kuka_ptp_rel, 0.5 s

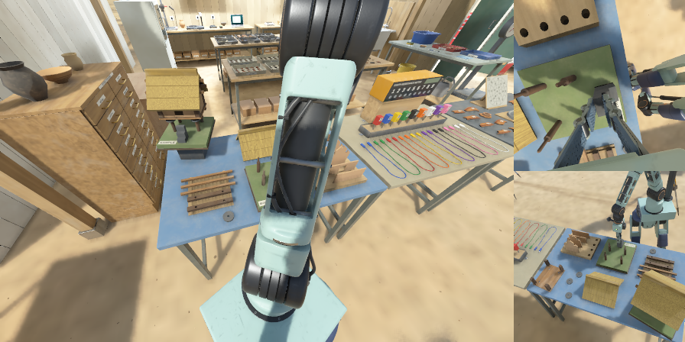R joints 54 19 4 121 -2 40 65, 288 -303 93, 0 1 -100, -92 39 1, 17. Torso joints 340. Base. Head -39 47. Camera -17 85 652, 53 -43 -73, -63 -78 0

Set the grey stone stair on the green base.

PTP_REL {A1 -0.39, A2 2.48, A3 -0.40, A4 0.65, A5 -0.20, A6 -3.15, A7 0.19}
GRIP(0.0)
